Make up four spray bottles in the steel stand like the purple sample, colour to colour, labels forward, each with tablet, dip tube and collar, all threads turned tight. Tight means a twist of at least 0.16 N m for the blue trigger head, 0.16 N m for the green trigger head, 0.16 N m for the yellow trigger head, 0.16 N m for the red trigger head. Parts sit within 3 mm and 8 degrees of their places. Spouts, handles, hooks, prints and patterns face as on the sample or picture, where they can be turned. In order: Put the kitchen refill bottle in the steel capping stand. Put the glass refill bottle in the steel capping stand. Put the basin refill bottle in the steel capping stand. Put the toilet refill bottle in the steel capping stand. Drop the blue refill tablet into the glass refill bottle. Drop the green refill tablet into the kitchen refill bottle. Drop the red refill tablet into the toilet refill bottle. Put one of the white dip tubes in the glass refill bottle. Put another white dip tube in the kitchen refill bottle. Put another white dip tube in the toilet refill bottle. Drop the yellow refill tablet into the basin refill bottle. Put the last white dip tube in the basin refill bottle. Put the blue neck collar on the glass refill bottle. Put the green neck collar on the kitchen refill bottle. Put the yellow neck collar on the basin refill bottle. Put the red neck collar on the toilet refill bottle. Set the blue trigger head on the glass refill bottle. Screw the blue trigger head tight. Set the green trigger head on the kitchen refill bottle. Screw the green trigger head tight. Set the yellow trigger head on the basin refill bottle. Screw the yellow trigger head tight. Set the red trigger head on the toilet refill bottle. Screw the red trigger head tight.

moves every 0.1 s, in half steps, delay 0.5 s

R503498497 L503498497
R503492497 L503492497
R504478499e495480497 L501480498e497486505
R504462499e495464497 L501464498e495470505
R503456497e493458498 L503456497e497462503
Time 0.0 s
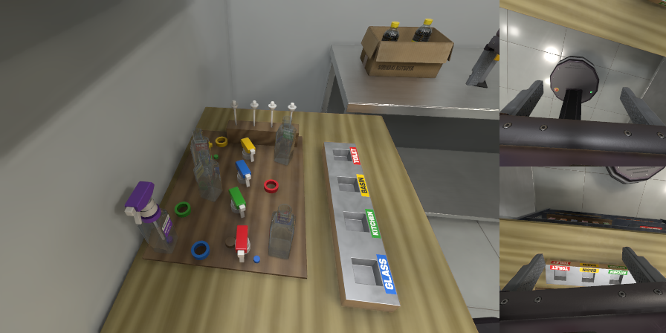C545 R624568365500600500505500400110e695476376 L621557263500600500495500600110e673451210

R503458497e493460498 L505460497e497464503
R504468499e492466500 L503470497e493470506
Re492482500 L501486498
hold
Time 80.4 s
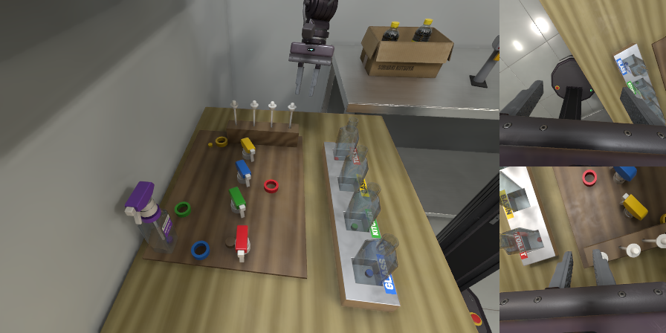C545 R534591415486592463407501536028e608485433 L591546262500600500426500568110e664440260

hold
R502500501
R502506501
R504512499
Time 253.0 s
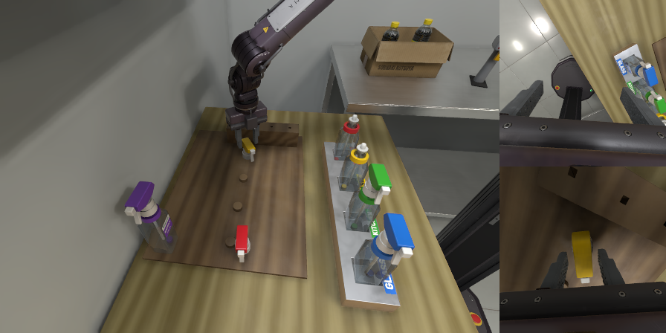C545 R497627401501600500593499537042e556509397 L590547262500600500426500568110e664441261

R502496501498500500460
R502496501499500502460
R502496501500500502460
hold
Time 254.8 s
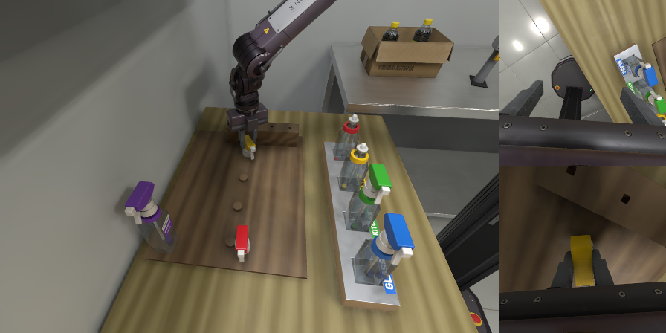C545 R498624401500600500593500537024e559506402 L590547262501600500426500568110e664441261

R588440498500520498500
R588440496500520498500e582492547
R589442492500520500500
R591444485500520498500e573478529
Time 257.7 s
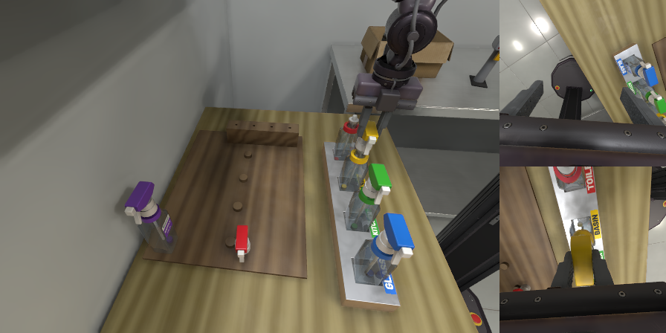C545 R566588362500600500597500477024e586487425 L591547262500600500426500568110e664441261

hold
R502506501
R502496501
R502488501
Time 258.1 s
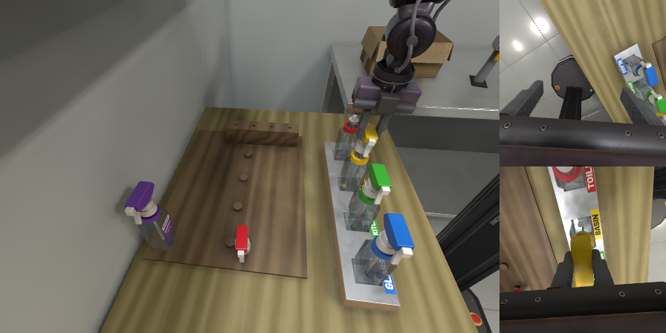C545 R566589362499600499597501477024e586487425 L591546262500600500426500568110e664441261

R504480499
R508484500
R506492500
hold
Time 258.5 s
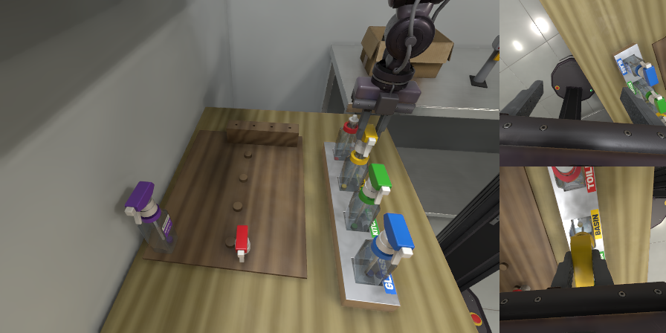C545 R566589362500600499597500477024e586487425 L591547262500600500426500568110e664441261

hold
hold
hold
R504500499
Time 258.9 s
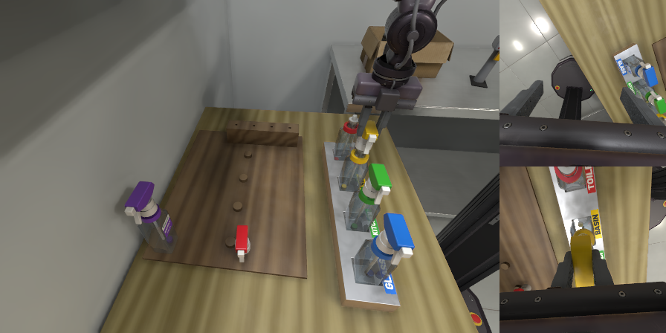C545 R566587362500600500597500477024e587487425 L591547262500600500426500568110e664441261

R504500499
hold
hold
hold
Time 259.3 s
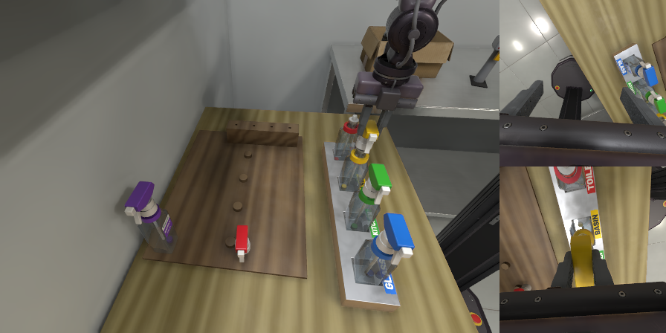C545 R565587362500600500597500477024e587487425 L590547262500600500426500568110e664441261

R504498501506500499500
R504498501514500497500
R504498501516500496500
R504498501514500499500
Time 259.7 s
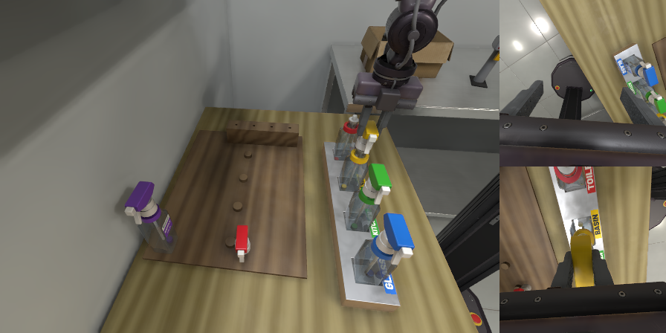C545 R565587362500600500597500477024e586487425 L591547262500600500426500568110e664441261

R505498503510500499500
hold
R504498501
hold
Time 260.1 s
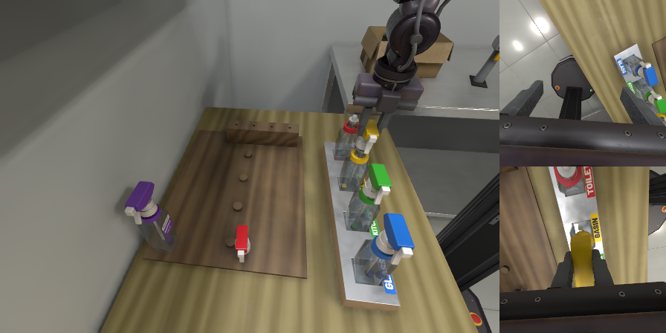C545 R566587362502600507597500477024e580490422 L591547262500600500426500568110e664441261

hold
hold
R502500500
R504502499e495492495
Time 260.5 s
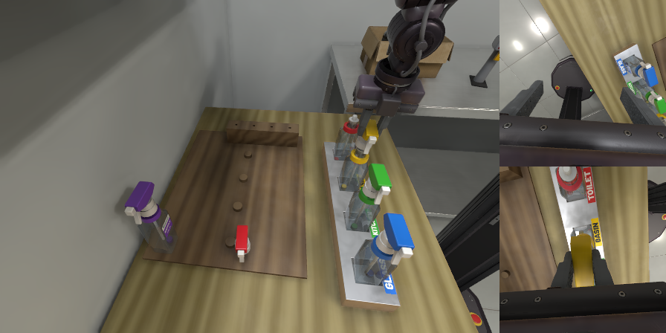C545 R566587362502599512597500477024e577491420 L591547262500600500426500568110e664441261

R504508501e492490492
R504512501
R502512500
R502514501
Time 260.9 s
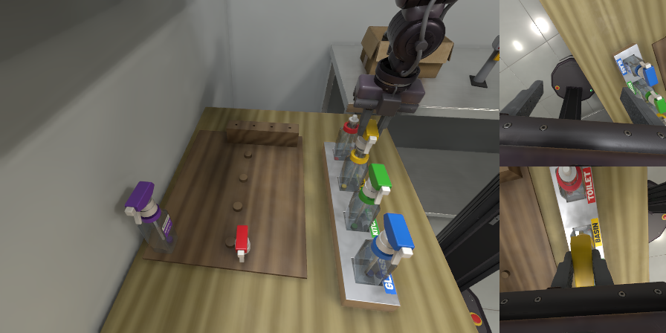C545 R566587362502599512597500477024e577491420 L590547262500600500426500568110e664441261

R502516501
R502516501
R502514501
hold
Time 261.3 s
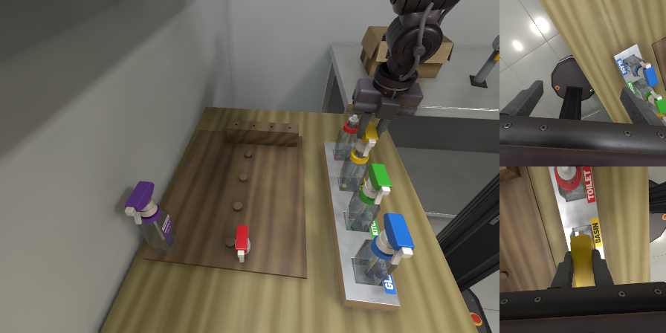C545 R566589362502599512597500477024e576490419 L591547262500600500426500568110e664441261

hold
R500502502
R500492502
R502484501
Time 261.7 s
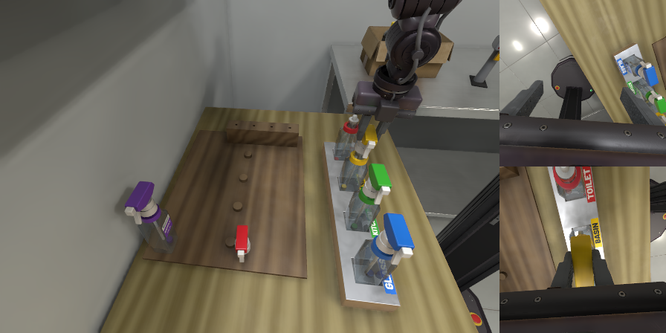C545 R566590362502599511597500477024e576490419 L591547262500600500426500568110e664441261

R504480501500500500500
R506484500
hold
hold
hold
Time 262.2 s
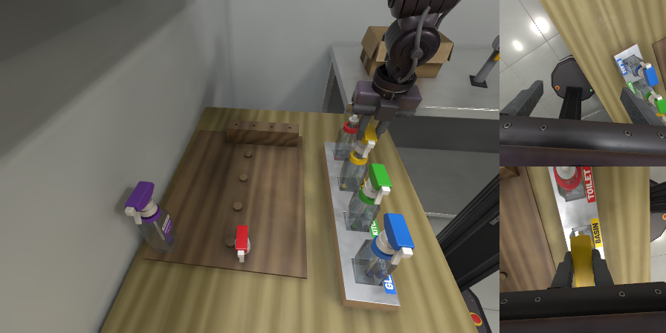C545 R565589362503599512597500477024e576490419 L590547262501600500426500568110e664441261

R500502500
R500504500
R502506500
R504510501
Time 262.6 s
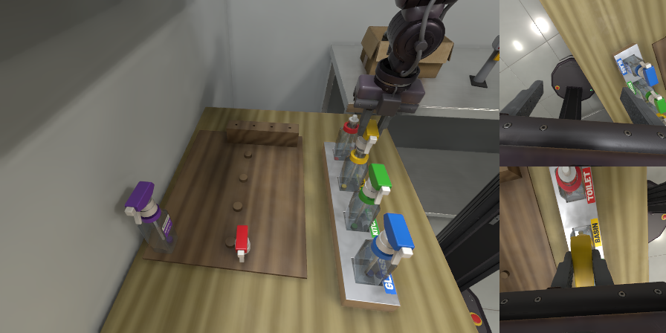C545 R566587362503599512597500477024e577489420 L591546262500600500426500568110e664441261

R504512501
R502516501
R502518501
R502516501
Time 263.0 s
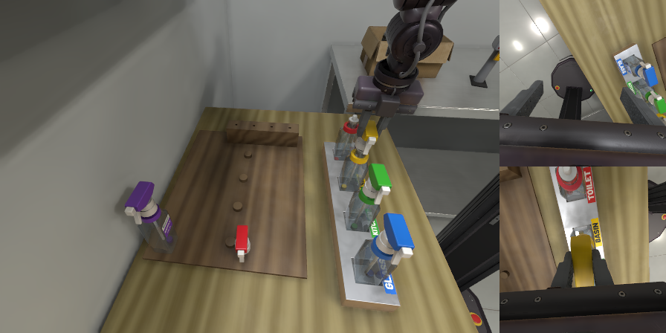C545 R565588362503599512597500477024e576490419 L590547262501600500426500568110e664441261

R502514501
hold
hold
R502502501
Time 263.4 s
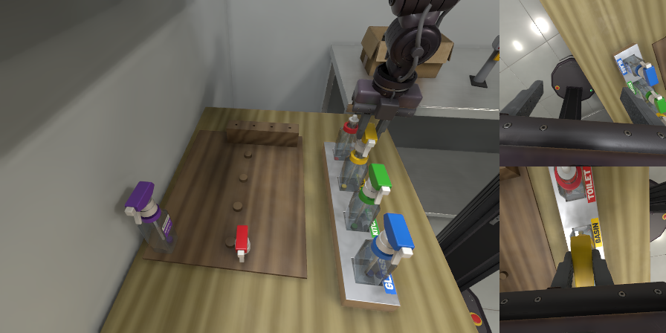C545 R566590362502599511597500477024e576490419 L591546262500600500426500568110e664441261

R502492501
R502484501
R504480501
R504484499
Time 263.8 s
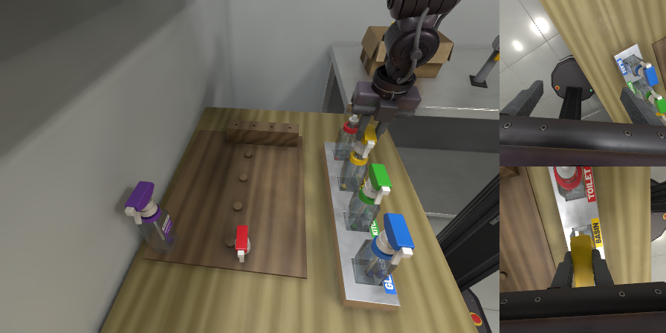C545 R566590362502599511597500477024e576490419 L591547262500600500426500568110e664441261

hold
hold
hold
hold
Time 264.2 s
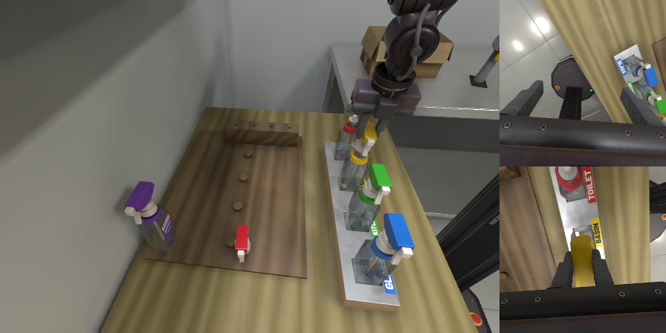C545 R565588362503599512597500477024e577489420 L590547262501600500426500568110e664441261

R502500500496500501500
R504502499494500501500
R504500499494500501500
hold
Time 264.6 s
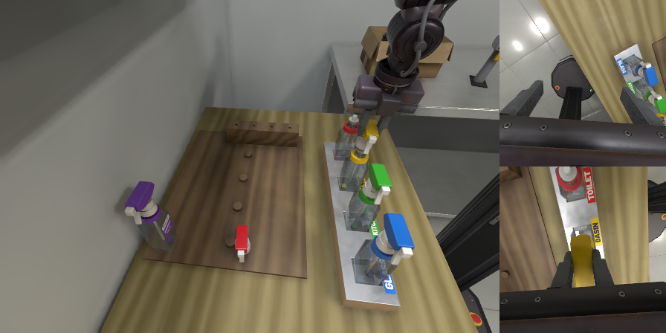C545 R565587362503599512597500477024e577489420 L591547262500600500426500568110e664441261

R502502500
R502506500
R502508500
R504508501
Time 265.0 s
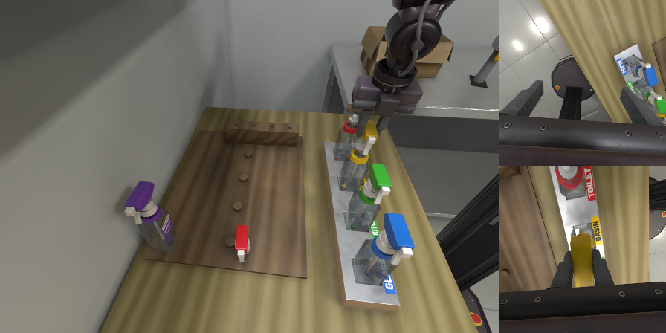C545 R565588362502600508597500477024e579488421 L591547262500600500426500568110e664441261

R504510501
R504514501
R502518501
R502522501
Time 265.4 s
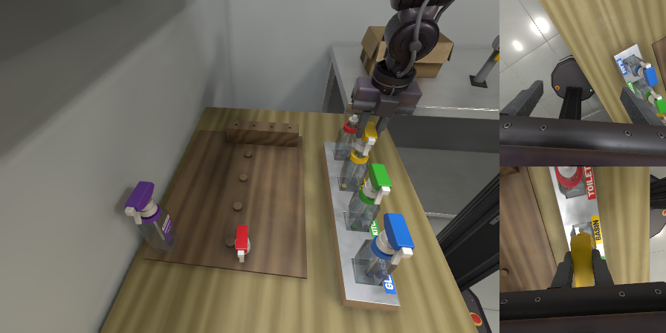C545 R565589362502600508597500477024e578488421 L590547262500600500426500568110e664441261

hold
hold
hold
hold
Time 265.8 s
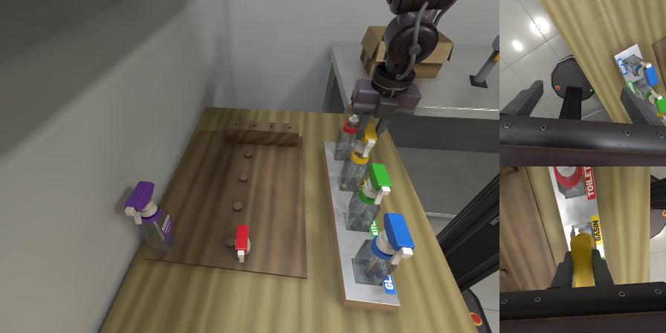C545 R565590362502600508597500477024e578488420 L591546262500600500426500568110e664441261

R503512503
R503504503
R505500503502500501500
R507498504
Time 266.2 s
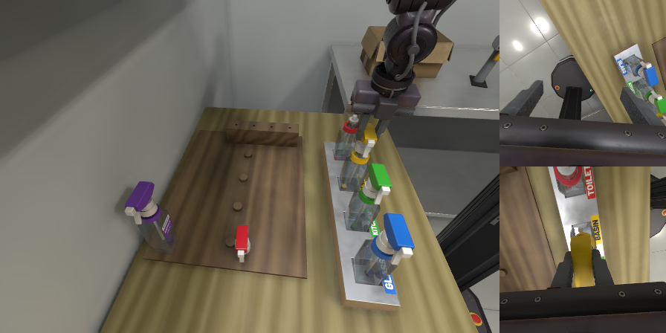C545 R565590362503600508597499477024e578488420 L591547262500600500426500568110e663441261

R507496504
hold
hold
hold
hold
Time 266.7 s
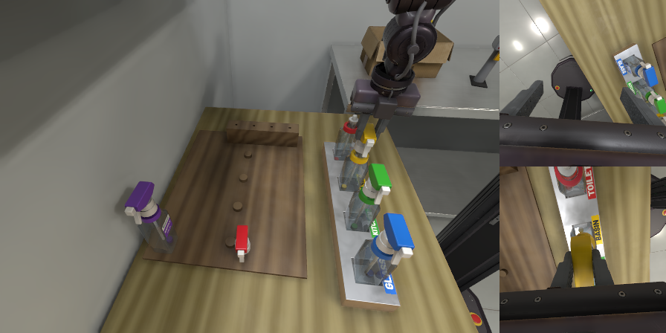C545 R565590362502600508597500477024e578488420 L590547262501600500426500568110e664441261

R501500498498500500500
hold
R502500500498500500500
R502502501
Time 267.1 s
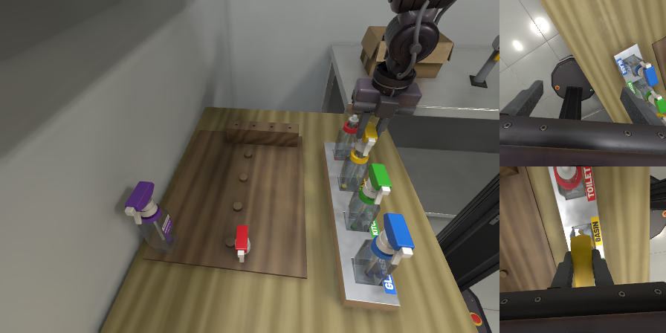C545 R566589362502600509597500477024e578488421 L591546262500600500426500568110e664441261

R504502501
R504502499
R504504499
R502504500
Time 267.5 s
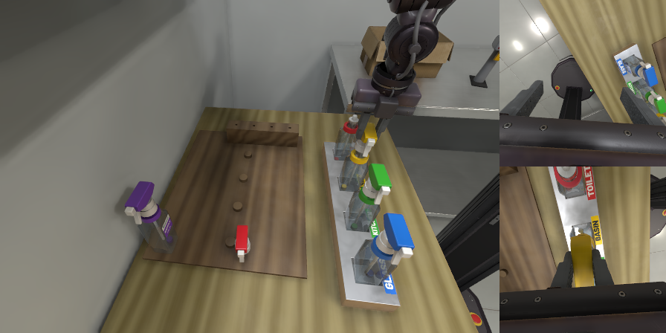C545 R565589362502600508597500477024e579487421 L590547262500600500426500568110e664441261

R502504500
R504506501
R504506501
R502504501
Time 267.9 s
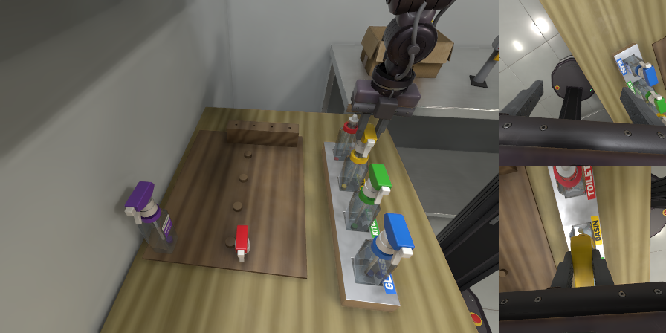C545 R566590362502600507597500477024e579487421 L591546262500600500426500568110e664441261

R502504501
hold
hold
R502504500500500500514
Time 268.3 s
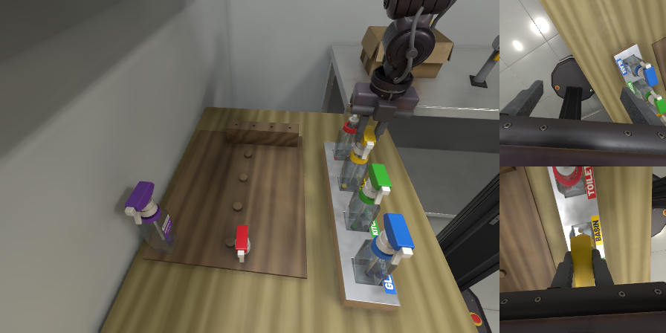C545 R566592362502600507597500477024e578488420 L591547262500600500426500568110e664441261

hold
R502504501
hold
hold
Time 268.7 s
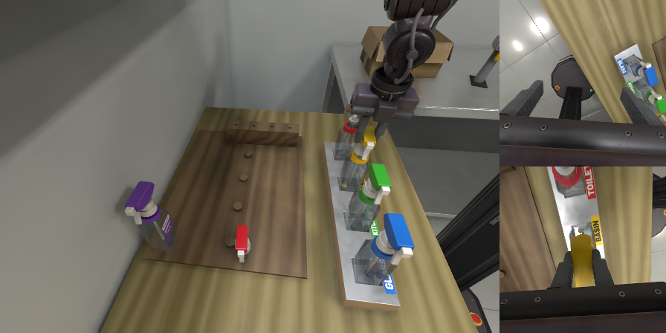C545 R566592362502600507597500477024e578488420 L591547262500600500426500568110e664441261

hold
hold
hold
R502496500498500500500
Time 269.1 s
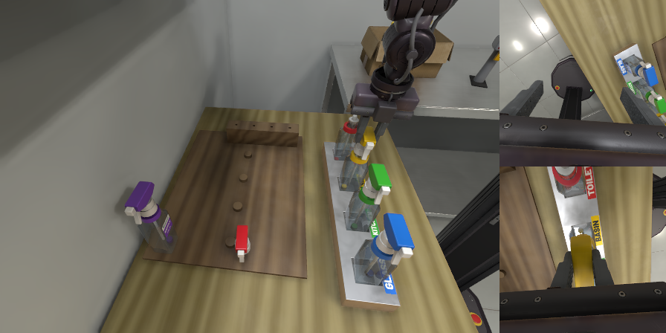C545 R566592362502600507597500477038e578488420 L591547262500600500426500568110e664441261

R502488500494500501500
R504486499491500504500
R506488499491500504500
R504492499492500502500
hold
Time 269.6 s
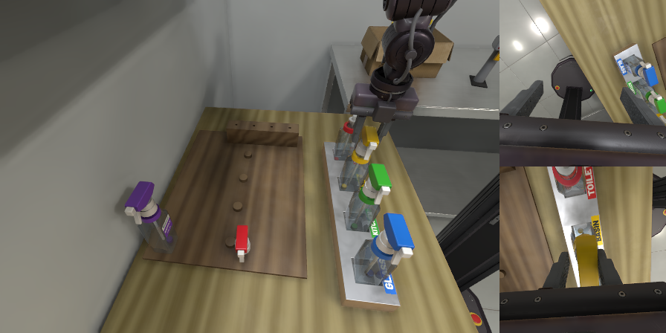C545 R565592362502600506597500477038e579487421 L591547262500600500426500568110e664441261

hold
hold
R502500500
hold
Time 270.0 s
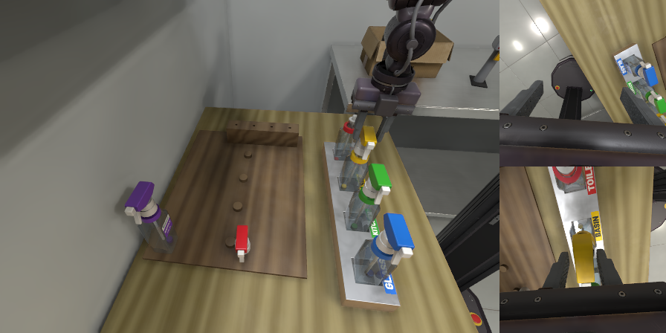C545 R566589362500600500597500477038e584484423 L591546262500600500426500568110e664441261

R504486501500492500500
R504464501500476500500
R504462501500450500500
R504480501500420500500
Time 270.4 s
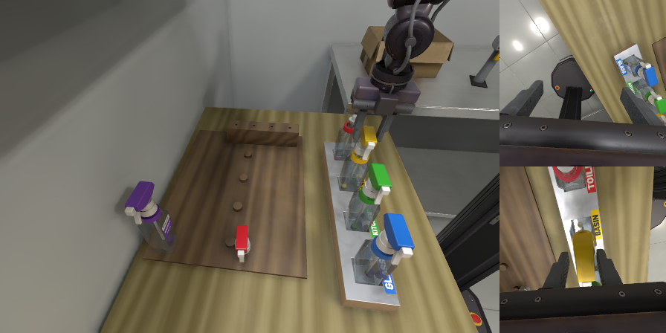C545 R565590362500600500597500477038e584484423 L590547262500600500426500568110e664441261

R502494500500402500500
R502500500500396500500
R502500500500394502500
R502498501500394502500e498500499
